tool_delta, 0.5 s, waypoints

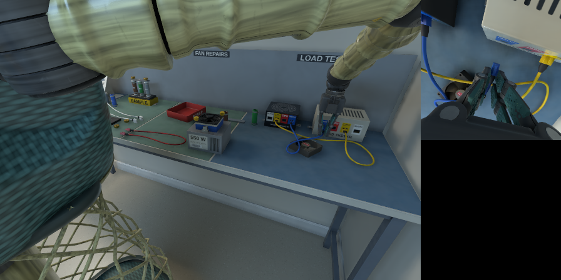R 470 403 764, -1 100 0, 91 0 -41, 13. Base. Camera 1318, -1 50 86, 100 2 0

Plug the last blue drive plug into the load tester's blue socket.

R526501506500500500491 B500500500
